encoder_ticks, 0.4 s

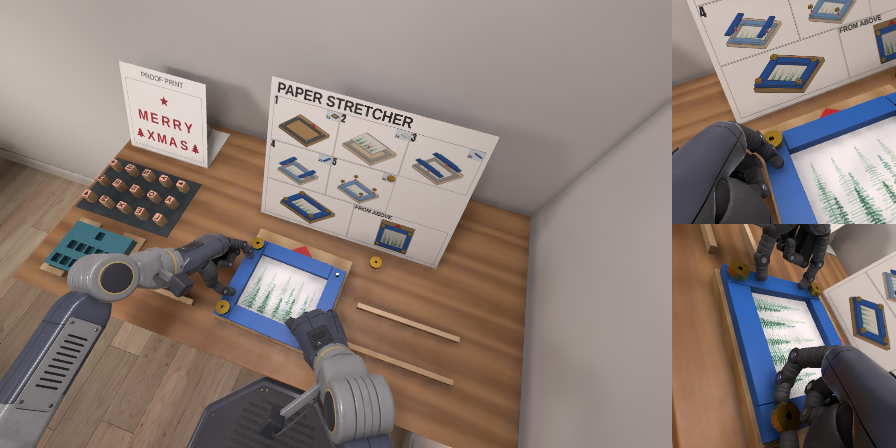R joints -42 -18 17 106 20 -54 -24, 332 -55 835, 0 1 -100, 70 71 0, 6, tips 8 32 108, 27 61 108, 6 44 69, -10 42 62, -21 41 56. L joints 3 -12 3 100 31 -54 -9, 409 128 846, -1 -42 -91, -100 3 -1, 42, tips 17 -9 123, 15 -88 125, 7 -43 74, -10 -40 66, -21 -39 59. Torso joints 686. Base. Camera 261 -104 1470, 45 12 -88, 33 -94 4
1572,1845,2238,3256,2271,1430,1773,6,8,32,108,27,61,108,6,44,69,-10,42,62,-21,41,56,2081,1914,2077,3184,2400,1430,1943,42,17,-9,123,15,-88,125,7,-43,74,-10,-40,66,-21,-39,59,686,0,0,2048

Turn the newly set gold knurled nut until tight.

1572,1848,2239,3254,2271,1428,1773,0,17,35,105,19,57,105,6,44,69,-10,42,62,-21,41,56,2080,1915,2074,3169,2401,1439,1938,28,14,-15,123,15,-91,124,7,-43,74,-10,-40,66,-21,-38,59,685,0,0,2048
